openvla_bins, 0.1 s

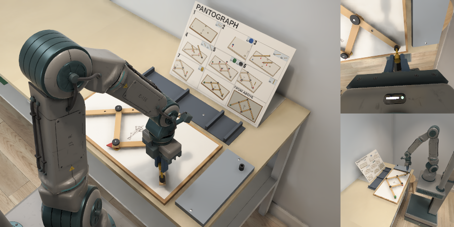R -25 150 1103, -2 72 70, 69 51 -51, 17. Camera 1853, -2 -65 -76

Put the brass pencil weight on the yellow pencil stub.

128 129 130 128 128 128 20
